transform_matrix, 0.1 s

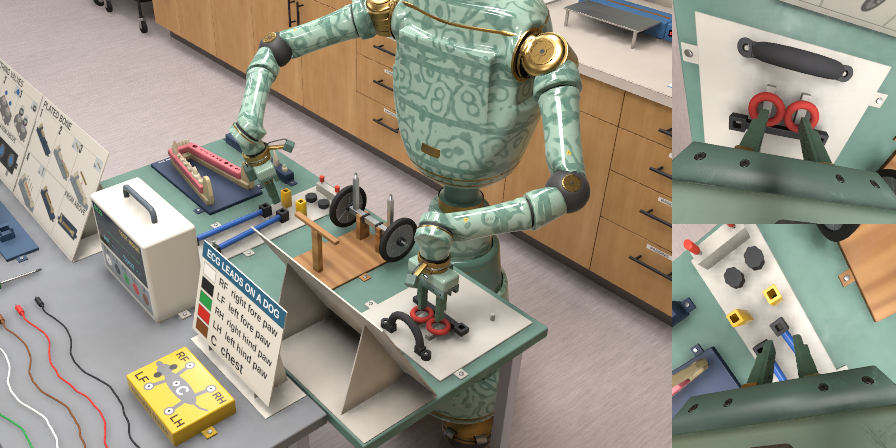R 430 -290 88, -24 10 -97, 42 91 -1, 26. L 467 274 51, 0 0 -100, -12 -99 0, 42. Base. Camera 1557 1097 1202, -58 -59 -56, -71 71 -2
right matrix: -0.875 0.421 -0.239 0.430 0.408 0.907 0.104 -0.290 0.260 -0.006 -0.965 0.088; gripper: 0.026
left matrix: 0.993 -0.116 0.004 0.467 -0.116 -0.993 0.004 0.274 0.003 -0.004 -1.000 0.051; gripper: 0.042
base: 0.000 0.000 0.000

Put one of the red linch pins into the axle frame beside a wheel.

right matrix: -0.877 0.416 -0.240 0.430 0.403 0.909 0.104 -0.289 0.261 -0.005 -0.965 0.075
left matrix: 0.993 -0.116 0.004 0.467 -0.116 -0.993 0.003 0.274 0.004 -0.004 -1.000 0.051
